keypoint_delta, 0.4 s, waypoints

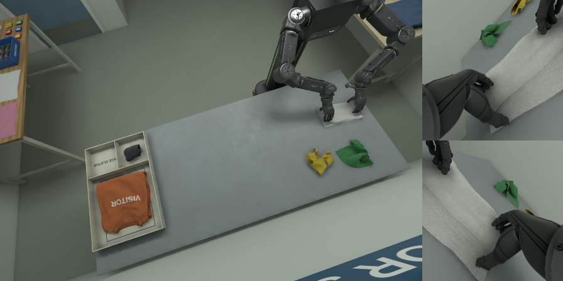R 679 1174 605, 1 100 -2, 40 -2 -92, 71, tips 13 -2 104, 18 81 105, 3 81 105, -11 77 103, -24 78 91. L 861 1174 659, 0 100 -2, -20 2 98, 70, tips 12 1 104, 17 -81 105, 4 -81 105, -10 -78 102, -23 -78 90. Base. Camera 1187, -6 93 35, 100 7 0

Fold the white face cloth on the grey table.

R502500496502500496498500504t500503501i500495501m500502500r500498500l500498500 L500500497504500486498500514t500487501i500506501m500505501r500504500l500503501 B500500500
